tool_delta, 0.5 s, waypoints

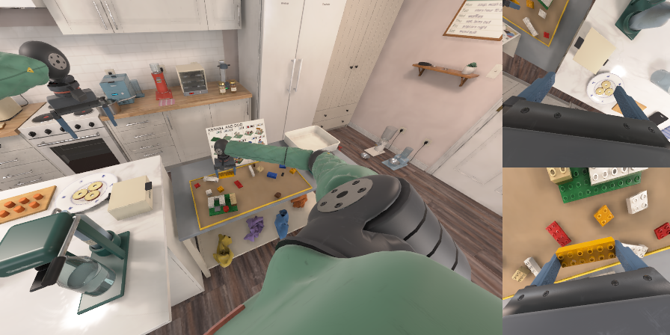R -151 745 725, 0 100 1, -97 0 -24, 95. L -561 314 533, 0 100 0, -71 0 -70, 110. Camera 848, 0 69 73, 100 0 0

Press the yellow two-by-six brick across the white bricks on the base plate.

R595567509500500501490
